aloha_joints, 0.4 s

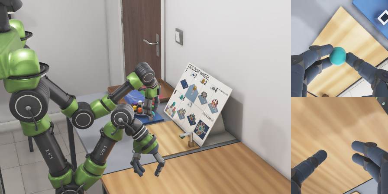R joints 12 8 142 -17 -108 -162, 446 -324 142, 9 1 -100, -77 64 -7, 40, tips 0 -29 145, 12 27 146, -12 28 147. L joints -7 34 93 -25 -97 -147, 662 187 107, -4 -2 -100, 81 59 -5, 17, tips 0 16 145, 12 -18 147, -12 -17 147. Torso joints 507. Base. Camera 15 -1468 972, 32 86 -40, 93 -36 -2
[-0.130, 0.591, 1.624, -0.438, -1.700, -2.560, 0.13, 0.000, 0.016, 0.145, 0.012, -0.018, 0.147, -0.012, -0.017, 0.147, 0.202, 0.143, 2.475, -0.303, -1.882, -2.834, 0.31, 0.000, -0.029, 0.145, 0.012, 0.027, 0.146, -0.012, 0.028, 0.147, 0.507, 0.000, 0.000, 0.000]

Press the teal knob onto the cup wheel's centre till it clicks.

[0.021, 0.628, 1.558, -0.372, -1.656, -2.641, 0.02, 0.000, 0.005, 0.140, 0.012, -0.006, 0.143, -0.012, -0.007, 0.143, 0.202, 0.143, 2.475, -0.304, -1.882, -2.834, 0.31, 0.000, -0.029, 0.145, 0.012, 0.027, 0.146, -0.012, 0.027, 0.147, 0.507, 0.000, 0.000, 0.000]
